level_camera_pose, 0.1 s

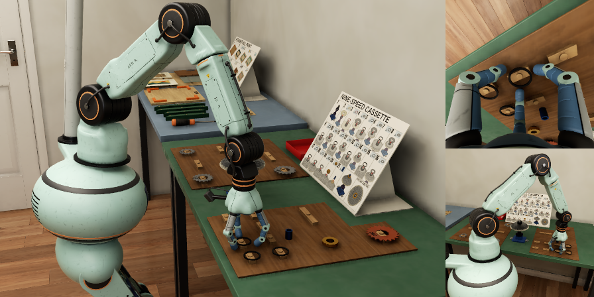R 46 701 1271, -1 100 1, 68 0 73, 53, tips 0 -34 147, 30 17 147, -30 17 147. Base. Camera 718, 0 33 94, 100 1 0
R511675568499600501568500573053t500500500i500500500m500500500 B500500500

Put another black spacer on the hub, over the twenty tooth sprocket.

R511675568499600501568500573041t500506500i495497500m505497500
